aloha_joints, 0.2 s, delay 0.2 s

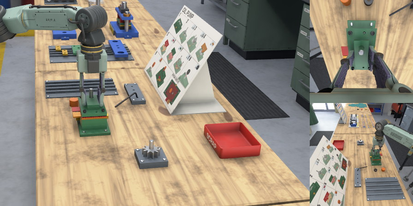R joints -63 111 73 108 -116 -99 46, 659 31 82, 0 0 -100, 100 -9 0, 36. Torso joints 560. Base. Camera 388 -1304 668, 31 86 -40, 95 -32 4
[-1.099, 1.939, 1.270, 1.878, -2.018, -1.730, 0.795, 0.30, 0.560, 0.000, 0.000, 0.000]

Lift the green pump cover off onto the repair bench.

[-1.090, 1.972, 1.222, 1.826, -2.055, -1.781, 0.807, 0.00, 0.561, 0.000, 0.000, 0.000]
